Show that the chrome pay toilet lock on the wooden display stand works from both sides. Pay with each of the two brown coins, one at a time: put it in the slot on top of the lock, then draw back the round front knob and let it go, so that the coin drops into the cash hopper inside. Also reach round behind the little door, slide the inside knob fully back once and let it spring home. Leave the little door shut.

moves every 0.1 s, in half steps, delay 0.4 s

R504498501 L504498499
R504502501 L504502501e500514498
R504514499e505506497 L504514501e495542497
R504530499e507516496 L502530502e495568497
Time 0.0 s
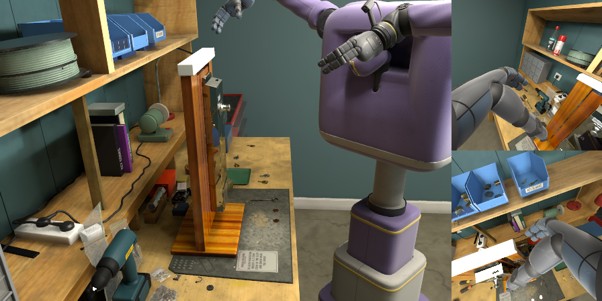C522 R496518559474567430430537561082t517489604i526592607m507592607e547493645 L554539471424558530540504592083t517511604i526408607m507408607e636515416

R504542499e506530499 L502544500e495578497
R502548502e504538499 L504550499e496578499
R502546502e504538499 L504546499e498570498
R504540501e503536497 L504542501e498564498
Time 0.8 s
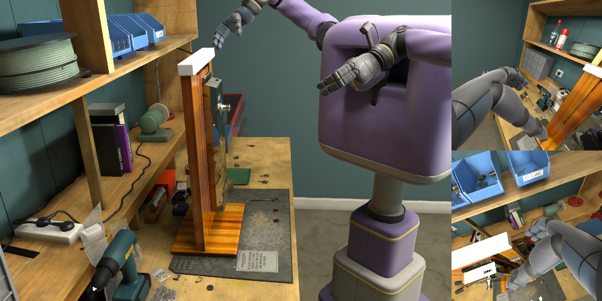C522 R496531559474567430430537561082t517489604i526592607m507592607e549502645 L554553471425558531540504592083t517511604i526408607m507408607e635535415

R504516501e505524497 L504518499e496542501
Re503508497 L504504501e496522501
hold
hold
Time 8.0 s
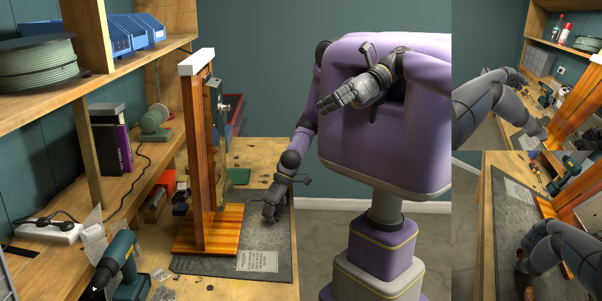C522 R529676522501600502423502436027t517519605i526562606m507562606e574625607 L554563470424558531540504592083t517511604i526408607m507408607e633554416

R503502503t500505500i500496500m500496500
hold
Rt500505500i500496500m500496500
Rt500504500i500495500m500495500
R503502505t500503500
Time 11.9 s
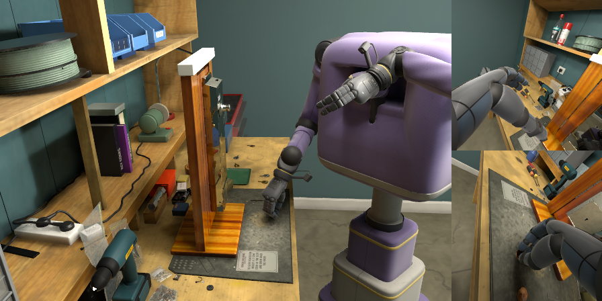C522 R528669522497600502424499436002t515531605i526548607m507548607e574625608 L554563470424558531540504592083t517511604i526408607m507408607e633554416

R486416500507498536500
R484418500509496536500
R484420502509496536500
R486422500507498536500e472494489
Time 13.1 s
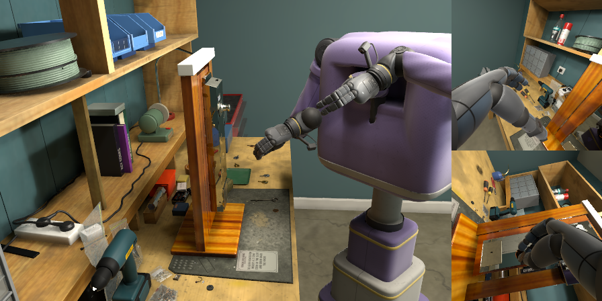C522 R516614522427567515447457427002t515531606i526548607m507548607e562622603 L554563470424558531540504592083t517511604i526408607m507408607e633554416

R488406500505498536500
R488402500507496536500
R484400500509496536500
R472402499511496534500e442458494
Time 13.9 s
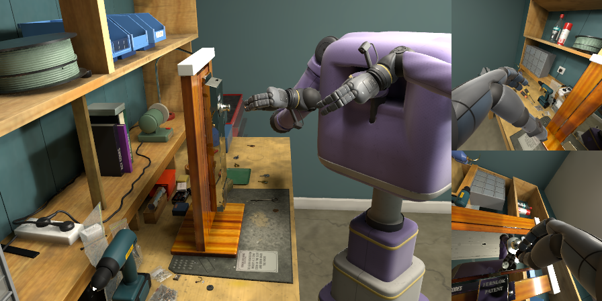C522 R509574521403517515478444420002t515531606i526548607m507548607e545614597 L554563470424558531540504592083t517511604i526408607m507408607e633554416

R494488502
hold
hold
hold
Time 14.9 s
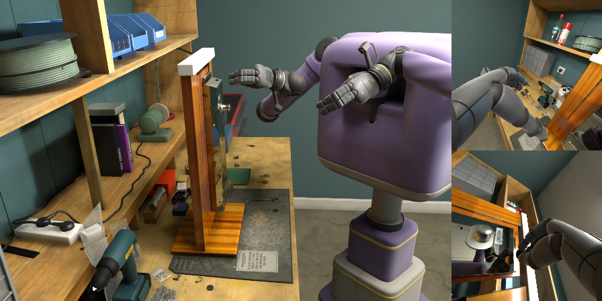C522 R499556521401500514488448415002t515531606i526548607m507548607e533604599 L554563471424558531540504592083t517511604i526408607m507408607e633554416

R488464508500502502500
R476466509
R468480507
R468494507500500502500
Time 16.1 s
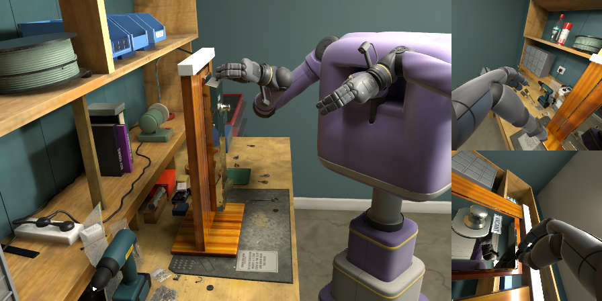C522 R490552523401499515488448415002t515531606i526548607m507548607e530600601 L554563471424558531540504592083t517511604i526408607m507408607e633554416

hold
hold
R504496500
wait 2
R502502502
R502506502
R502508500
R504508500
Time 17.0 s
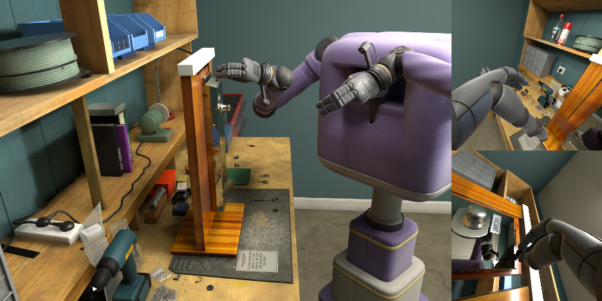C522 R490551523401499514488448415002t515531606i526548607m507548607e530600601 L554563471424558531540504592083t517511604i526408607m507408607e633554416

R504504500
hold
hold
Rt502503499i500499499m500500499
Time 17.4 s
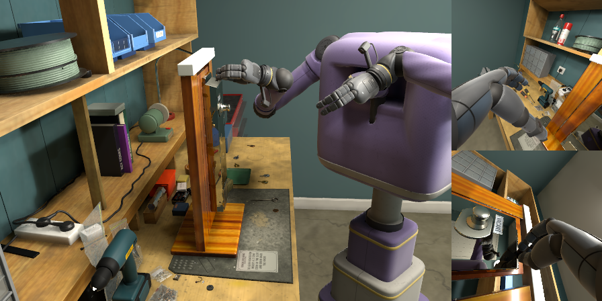C522 R490553523401499514488448415002t515531606i526548607m507548607e531600601 L554563471424558531540504592083t517511604i526408607m507408607e633554416

R502496502t501496500i500506500m500506500
R502494502t501488500i500513500m500513500
R506492500t501486500i500515500m500515500
R522494493502500500500t501486500
R538500483506498498500t501488500
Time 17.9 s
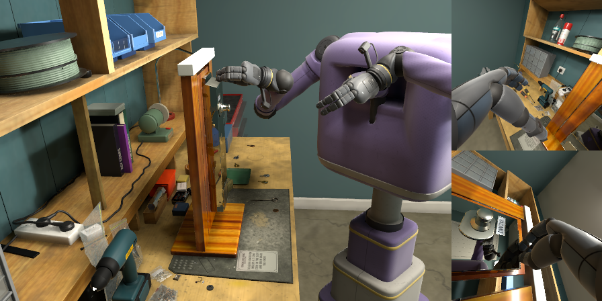C522 R490554523401499514488448415002t516531606i526549607m507549607e531601602 L554563471424558531540504592083t517511604i526408607m507408607e633554416

R539516475514498496500
R531534471524496495500t501497500e498502482
R515544474530496493500t500502500e494494496
R498548482532496491500
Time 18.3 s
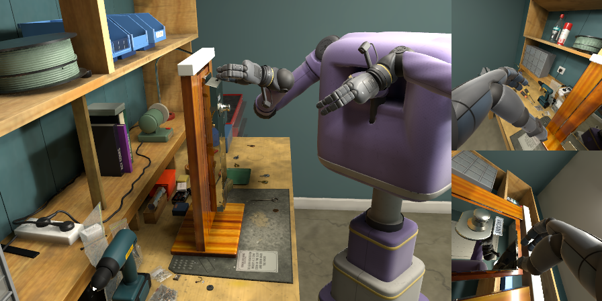C522 R491553523401499514488449415027t516520605i526562607m507562607e531601600 L554563471424558530540504592083t517511604i526408607m507408607e633554416

R492550486530496493500t500503500
R492550490526496493500
R494548492520496495500
R498540496514498496500
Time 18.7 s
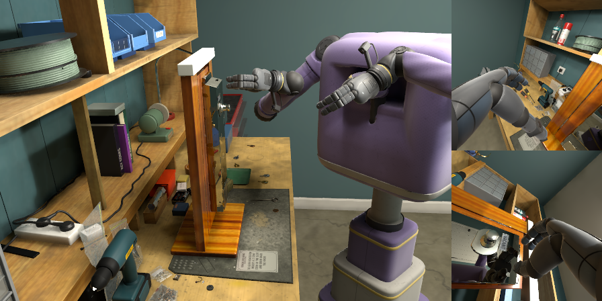C522 R497560517401501512488464408035t517513606i526564606m507564606e531601596 L554563470424558531540504592083t517511604i526408607m507408607e633554416

R500522498
hold
R502498500
hold
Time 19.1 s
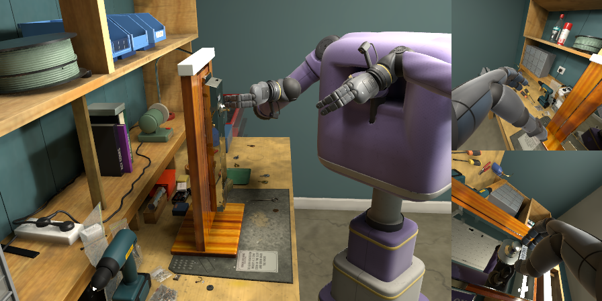C522 R495571514401504510490483402032t517516606i526564606m507564606e531601599 L554563471424558531540504592083t517511604i526408607m507408607e633554416

Rt500505500i500495500m500495500
hold
R502496500i500495500m500495500
Rt500504500i500495500m500495500
R502498498t500504500i500495500m500495500
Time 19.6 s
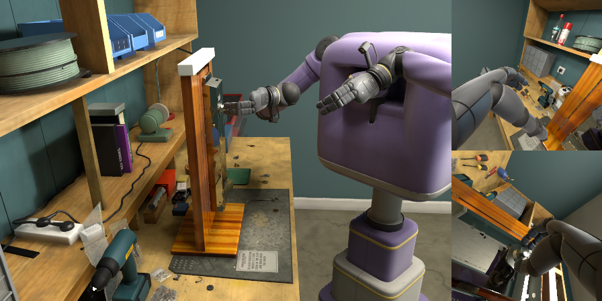C522 R495574513401504510490486402032t517516606i526564606m507564606e531601599 L554563470424558531540504592083t517511604i526408607m507408607e633554416

Rt500504500i500495500m500495500
Rt500504500i500495500m500495500
Rt500499500i500495500m500495500
Ri500495500m500495500
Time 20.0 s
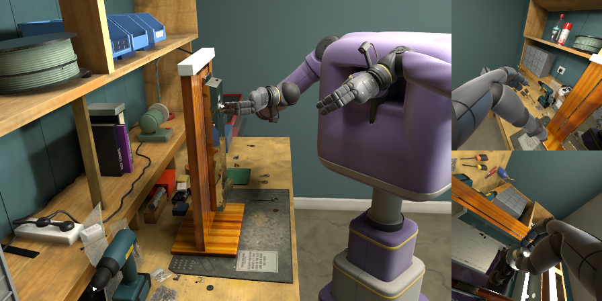C522 R495574513401504510490486402020t517521606i526558606m507558606e531601599 L554563470424558531540504592083t517511604i526408607m507408607e633554416

Ri500501500m500495500
Ri500501500m500494500
R502498496
R500498490
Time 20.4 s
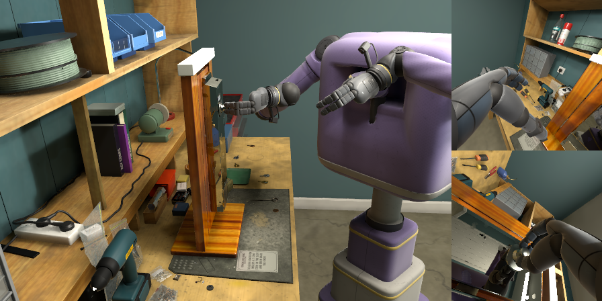C522 R495574513401504510490486402013t517523606i526552607m507552607e531601599 L554563471424558531540504592083t517511604i526408607m507408607e633554416

R500498486m500494500
R500496482t501510498i500495498m500497499
R499498480500498500500t502527492i500485492m500492496
R499498480t504540483i500478486m500487493
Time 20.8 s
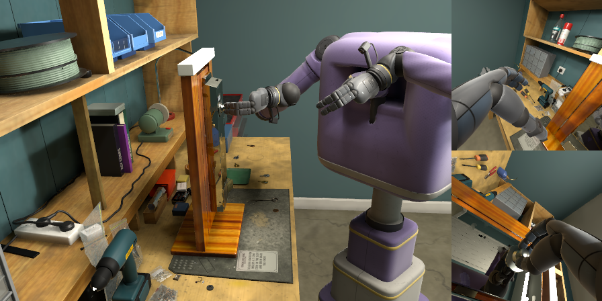C522 R495574512401504510490486402014t517521606i526550607m507550607e531601598 L554563471424558530540504592083t517511604i526408607m507408607e633554416

R501498480t505541480i500478485m500488494
R503496480
hold
R504496490m500489494
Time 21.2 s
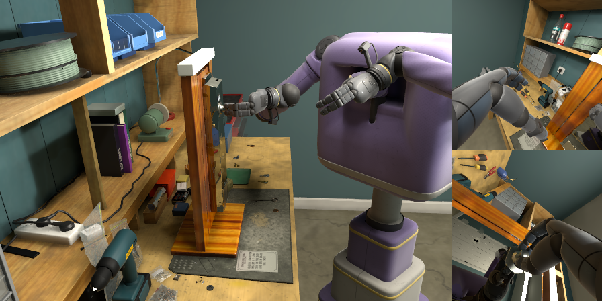C522 R494574509401504510490486402009t517521606i526546605m507546605e531602595 L554563471424558530540504592083t517511604i526408607m507408607e633554416

Rt505540480
hold
hold
R506496498t502522493i500489494m500495497
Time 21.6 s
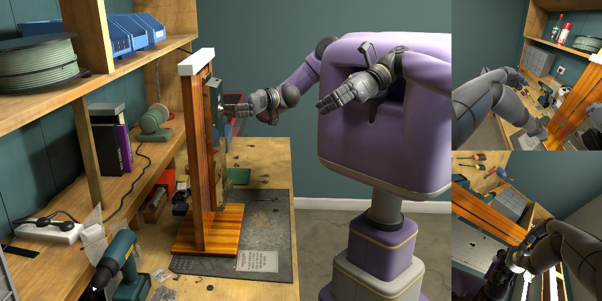C522 R493574507401504510489486402007t517522606i526545605m507545605e531602592 L554563471424558530540504592083t517511604i526408607m507408607e633554416

R508496504t500501500i500501500m500501500
R510496510t500498500i500502500m500502500
R516498512t500496500i500504500m500504500
R538506509t500494499i500513500m500512500
R564518508498502496500t501486498i500525501m500522501e518520492
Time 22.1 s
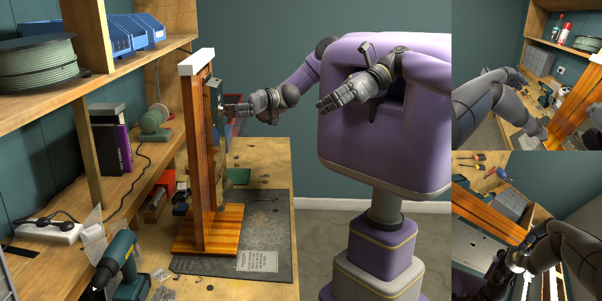C522 R494574507401504510490486402008t517522606i526546605m507546605e531602592 L554563471424558530540504592083t517511604i526408607m507408607e633554416

R568540516496508486500t501474497i500533501m500529502
R553558531493514476500t501476498i500534501m500533501
R535564541489516470500t500485499m500524500
R519558543489518468500i500514499m500514499
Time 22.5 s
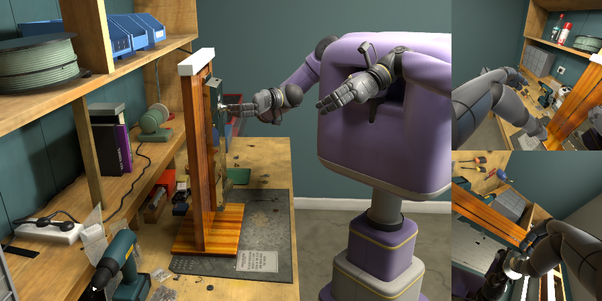C522 R499576510401505509490486402024t516513606i526553605m507553605e532603595 L554563471424558530540504592083t517511604i526408607m507408607e633554416

R509556542489518466500
R505552542489518466500
R505550544489516468500
R503548546489516468500
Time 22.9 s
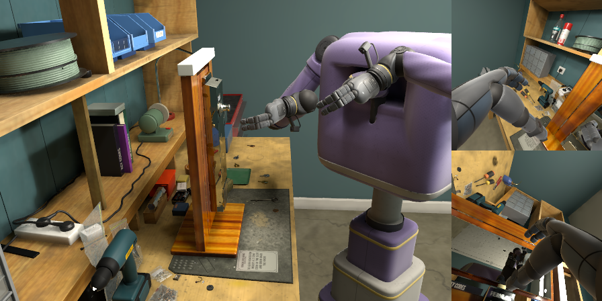C522 R508588516405524518478483404082t517489604i526589607m507589607e540610596 L554563470424558531540504592083t517511604i526408607m507408607e633554416

R501546550489518466500
R499542552487516468500e517502538
R496540556487516468500e515496548
R494538558487514468500
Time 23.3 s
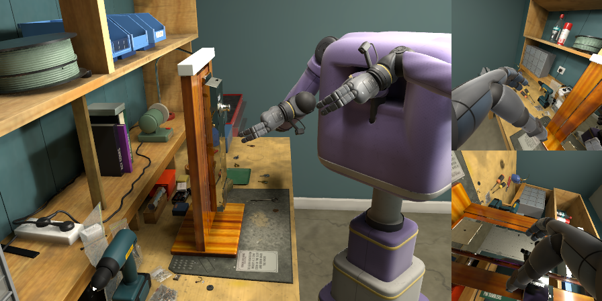C522 R509601526417548526461483409082t517489604i526592606m507592606e546615600 L554563470424558531540504592083t517511604i526408607m507408607e633554416

R490534564485514468500
R488530570483512468500
R484522576481512467500
R480514579479512469500
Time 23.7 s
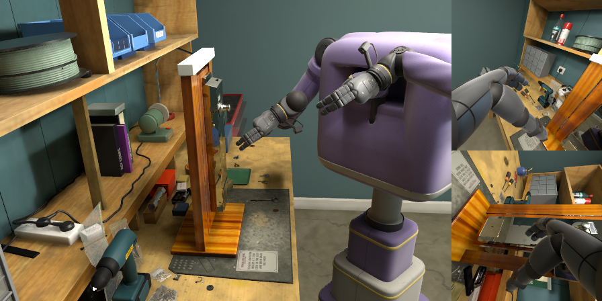C522 R509612537435570530447486417082t517489604i526592606m507592606e551615609 L554563470424558531540504592083t517511604i526408607m507408607e633554416

R470506581477510471500
R462496579477510471500
R448484571477512471500e507472536
R434472558477512473500e488480514
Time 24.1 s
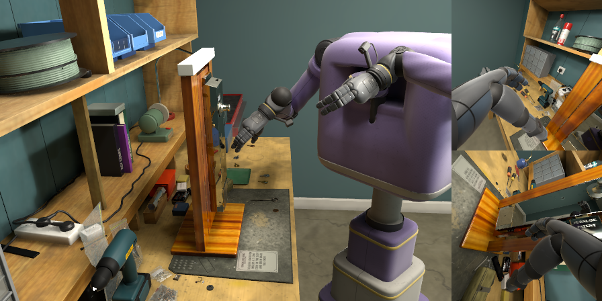C522 R506618552457587524436490424082t517489604i526592606m507592606e556611625 L554563471424558531540504592083t517511604i526408607m507408607e633554416

R421462538477514473500
R411456518479514471500
R406454497479512471500
R407454479479512471500
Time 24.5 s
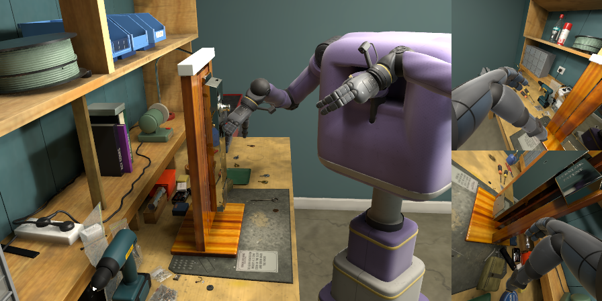C522 R497617568479597510428491431082t517489604i526592606m507592606e561604638 L554563471424558531540504592083t517511604i526408607m507408607e633554416

R415458468479510471500e413456448
R419460460479510471500
R423464454479510473500
R424466444479508473500
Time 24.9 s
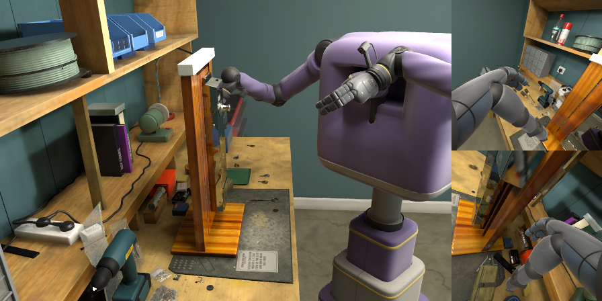C522 R477609570500600494421496439082t517489604i526592606m507592606e547598634 L554563471424558530540504592083t517511604i526408607m507408607e633554416

R430466438479508473500
R438466436479510473500
R448468433479512475500
R456468425479514475500
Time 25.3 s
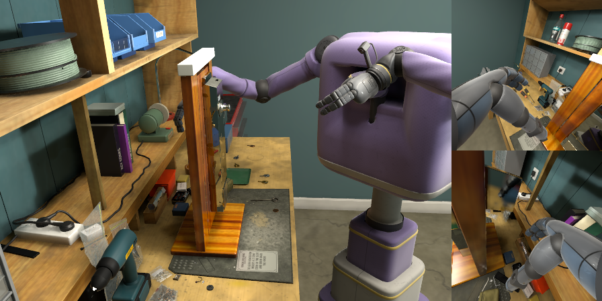C522 R460601561521595477417505444082t517489604i526592606m507592606e530589620 L554563471424558530540504592083t517511604i526408607m507408607e633554416

R470470427483514480500
R488476442490512486500
R499486464496510492500
R504492486
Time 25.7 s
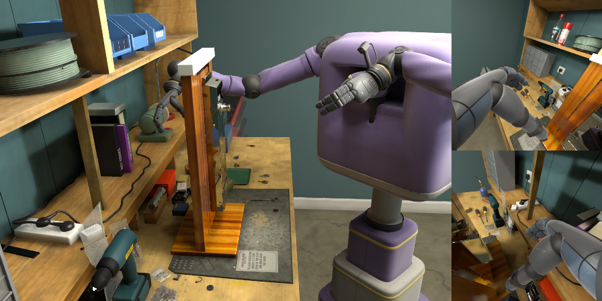C522 R447594546538584460415514449082t517489604i526592606m507592606e518579599 L554563471424558530540504592083t517511604i526408607m507408607e633554416

hold
hold
hold
hold
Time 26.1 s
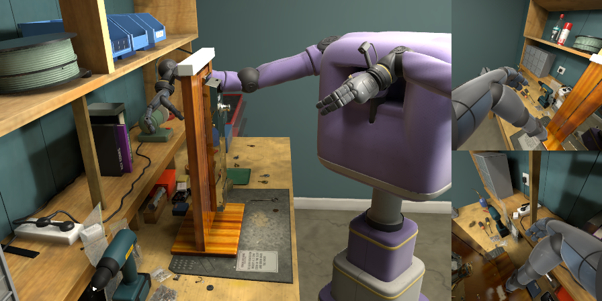C522 R444590534543576452413519454082t517489604i526592606m507592606e514570587 L554563470424558530540504592083t517511604i526408607m507408607e633554416

hold
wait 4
R504496500
hold
R506496496498500500500
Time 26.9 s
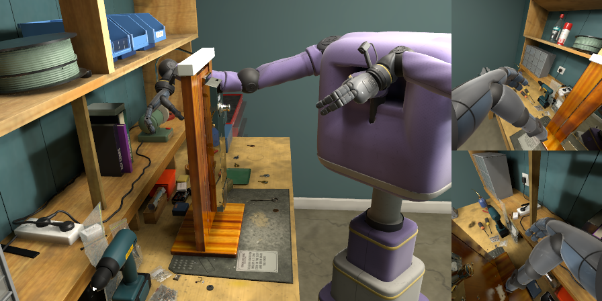C522 R443590534543577452413519454082t517489604i526592606m507592606e514571587 L554563471424558530540504592083t517511604i526408607m507408607e633554416

R517498480498496496500
R527498465498492492500
R535498461500490488500
R541500467500488486500
R543502477502486486500
R541502481502488488500
R527498481500494494500
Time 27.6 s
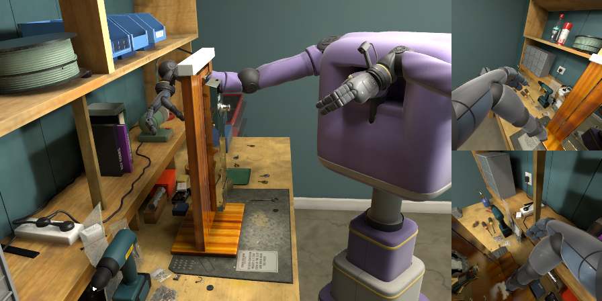C522 R446590531546575452415521451082t517489604i526592606m507592606e515571585 L554563471424558530540504592083t517511604i526408607m507408607e633554416

R515496478
R507496478
R503496480500502502500
R501496478
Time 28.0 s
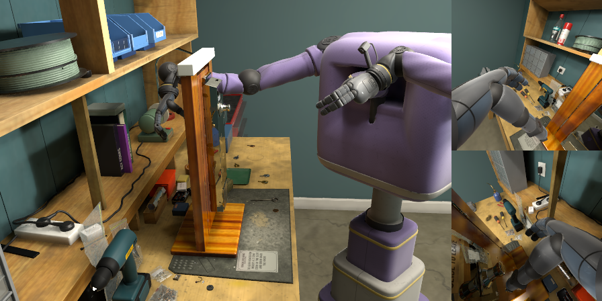C522 R454591525558570458423530444082t517489604i526592606m507592606e515571581 L554563471424558531540504592083t517511604i526408607m507408607e633554416

R501494476500504504500t503504502
R501494476498504504500t504505502
R501496476498504504500t506507503
R502496482t507509504
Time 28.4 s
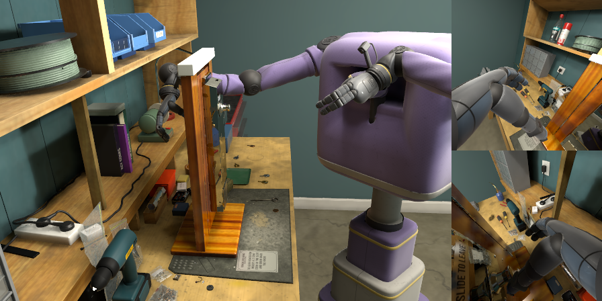C522 R455591521558570458423530444082t514486603i526592606m507592606e515571579 L554563471424558530540504592083t517511604i526408607m507408607e633554416

Rt508510504
Rt509511504
Rt509511504
Rt509511504
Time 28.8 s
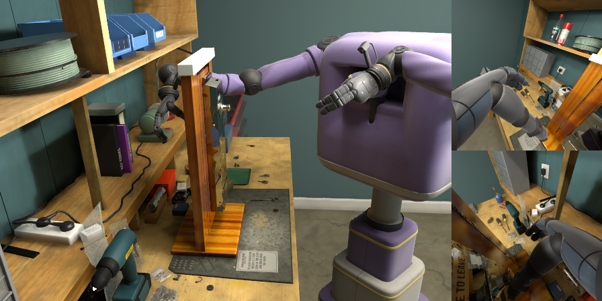C522 R454591517556571456421528445082t513484602i526592606m507592606e515570576 L554563471424558530540504592083t517511604i526408607m507408607e633554416

Rt510512504
hold
Rt510513504
Rt510514504
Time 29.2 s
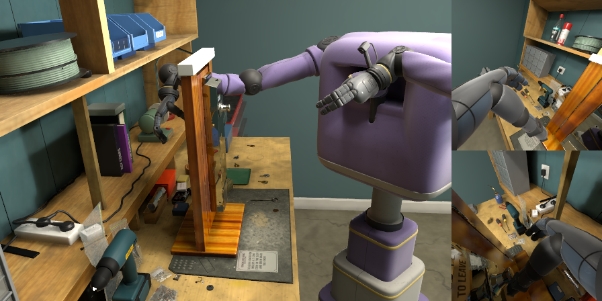C522 R454591517556571456421528445082t514486603i526592606m507592606e515570576 L554563471424558530540504592083t517511604i526408607m507408607e633554416

Rt511514504
R504496494t506509503i500494500m500494500
R506498506502500498500t503504501i500488500m500488500
R509500522502498496500t502502501i500488500m500488500
R511500534502496494500i500488500m500488500
R509498538i500488500m500488500
R491496532500502502500i500488500m500488500
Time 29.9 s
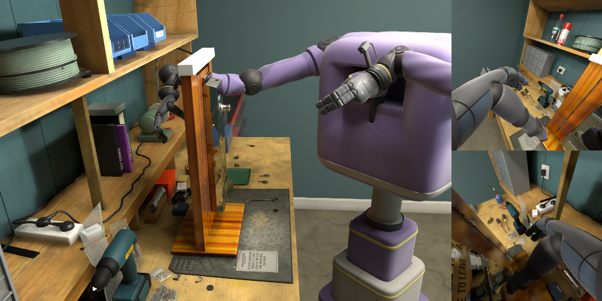C522 R454591517556571457422528444082t516487603i526589606m507589606e515570576 L554563471424558530540504592083t517511604i526408607m507408607e633554416

R469496531500508508500t500502501i500488500m500488500
R453494543500516516500t500506502i500498500m500499500
R452500559499520522500t500520504i500491498m500496499
R480516577503514520500t500510501i500496500m500496500
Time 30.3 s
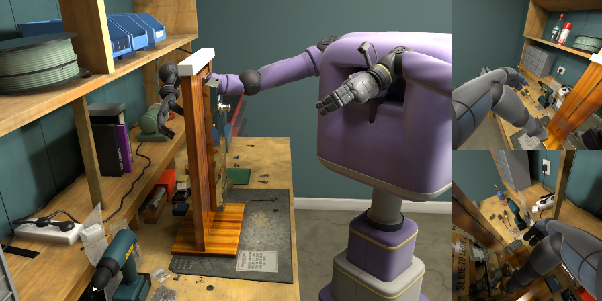C522 R455591524559569459424531443070t517488604i526574607m507574607e515571580 L554563471424558530540504592083t517511604i526408607m507408607e633554416

R514532590508504514500t500510500
R542544587512500510500t500505499
R560548576512498510500t500507499
R572550564512498512500t500510499
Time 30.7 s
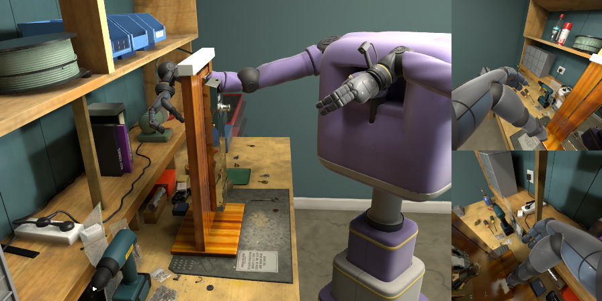C522 R445592534545576453415521452051t517498607i526566606m507566606e514570585 L554563471424558531540504592083t517511604i526408607m507408607e633554416

R578550556514498512500t500510500
R585552548514500512500t500507500i500495499m500497500
R587552542512500512500t501521496i500485495m500491498
R591554537512500512500t500505499i500497499m500499499
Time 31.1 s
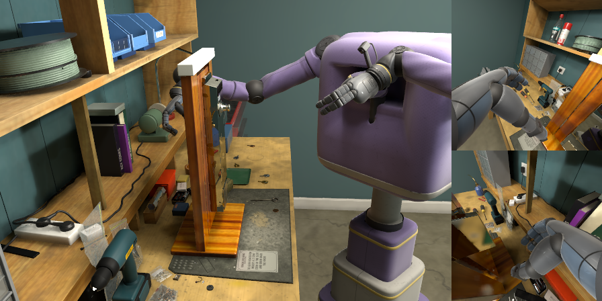C522 R455604554537584460413516454038t517509606i526563607m507563607e525589608 L554563471424558531540504592083t517511604i526408607m507408607e633554416

R593554531512500512500t499501500i500504501m500504501
R595556521510498510500i500507502m500507502
R596558511510496510500
R594560499510494510500
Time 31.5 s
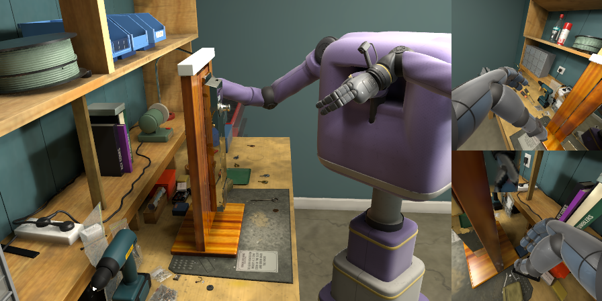C522 R471614563529590468411512456018t517522605i526556605m507556605e537597622 L554563471424558531540504592083t517511604i526408607m507408607e633554416

R592560487512494510500t500499500
R589558470512492510500
R585556458512492510500
R579556448514492512500
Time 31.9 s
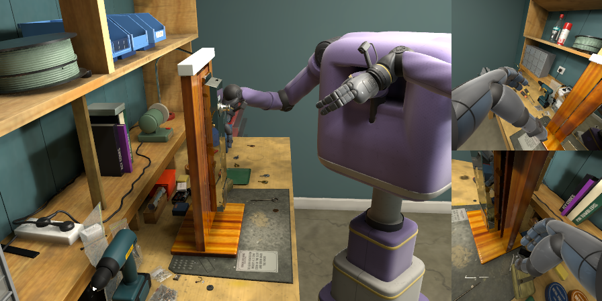C522 R493629567520595476411507455027t517519605i526562607m507562607e559605636 L554563471424558531540504592083t517511604i526408607m507408607e633554416

R578558442514490512500
R572560442514490512500
R566564444514492512500
R557572448514494510500
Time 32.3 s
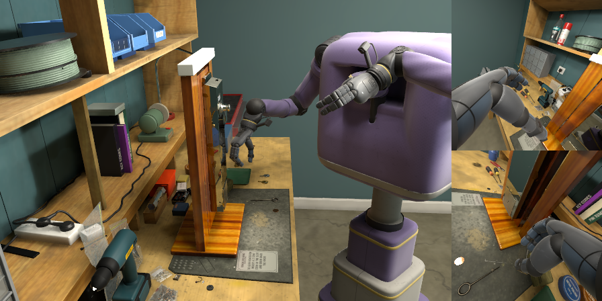C522 R508641560514598485413505451028t516518605i526562607m507562607e569610636 L554563471424558530540504592083t517511604i526408607m507408607e633554416

R547574455512494508500
R529562471506496506500
R514546488502498504500
R506524498
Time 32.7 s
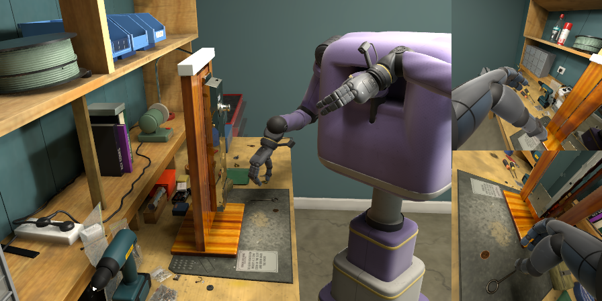C522 R523655548506600496416503446028t517518605i526562607m507562607e578617628 L554563471424558530540504592083t517511604i526408607m507408607e633554416

hold
hold
hold
hold
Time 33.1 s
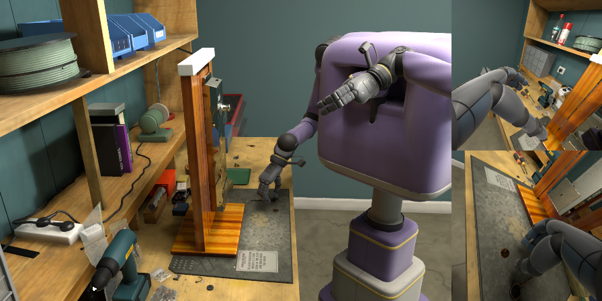C522 R528668543502600501417502444028t517518605i526562607m507562607e584622621 L554563470424558531540504592083t517511604i526408607m507408607e633554416

hold
R498498502
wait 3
R516518488
R529536477
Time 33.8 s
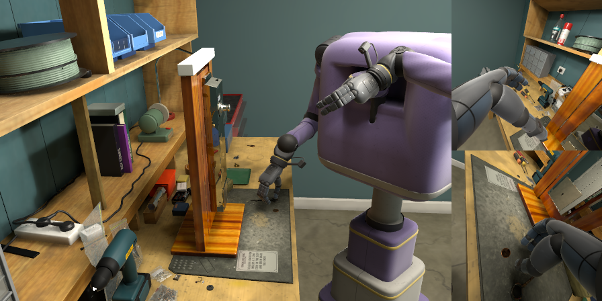C522 R528668543502600501417502444028t517518605i526562607m507562607e584622621 L554563470424558530540504592083t517511604i526408607m507408607e633554416

R525538481
R510528492
R502514500
R502504502
